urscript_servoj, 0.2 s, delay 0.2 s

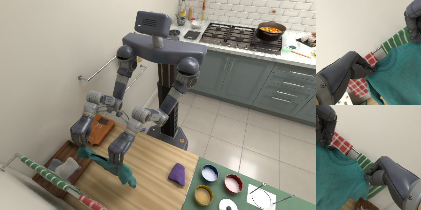R joints 4 50 -16 94 7 -74 8, 657 -110 1212, 52 8 -85, 84 14 52, 0, tips 14 43 124, 21 49 125, 2 51 127, -13 47 121, -28 49 109. L joints -26 51 16 92 -12 -72 -3, 659 71 1213, 52 -9 -85, -85 8 -52, 0, tips 16 -41 126, 21 -54 127, 2 -48 126, -13 -47 122, -28 -49 109. Torso joints 672. Base. Camera 813 411 1899, -58 -33 -75, -44 90 -6
servoj([0.0615, 0.8738, -0.2793, 1.6447, 0.1163, -1.2881, 0.1456]) # right
rq_move(255) # right
set_thumb([0.014, 0.043, 0.124]) # right
set_index([0.021, 0.049, 0.125]) # right
set_middle([0.002, 0.051, 0.127]) # right
set_ring([-0.013, 0.047, 0.121]) # right
set_little([-0.028, 0.049, 0.109]) # right
servoj([-0.4494, 0.8866, 0.2791, 1.6106, -0.2127, -1.2526, -0.0509]) # left
rq_move(255) # left
set_thumb([0.016, -0.041, 0.126]) # left
set_index([0.021, -0.054, 0.127]) # left
set_middle([0.002, -0.048, 0.126]) # left
set_ring([-0.013, -0.047, 0.122]) # left
set_little([-0.028, -0.049, 0.109]) # left
set_torso([0.672])
set_base([0.000, 0.000, 0.0000])

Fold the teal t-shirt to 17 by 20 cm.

servoj([0.0692, 0.8773, -0.2722, 1.6104, 0.1295, -1.2509, 0.1340]) # right
set_thumb([0.019, 0.071, 0.110]) # right
set_index([0.019, 0.033, 0.118]) # right
set_middle([0.005, 0.041, 0.121]) # right
servoj([-0.4478, 0.8961, 0.2735, 1.5679, -0.2205, -1.2166, -0.0443]) # left
set_thumb([0.018, -0.077, 0.110]) # left
set_index([0.019, -0.032, 0.117]) # left
set_middle([0.005, -0.039, 0.120]) # left
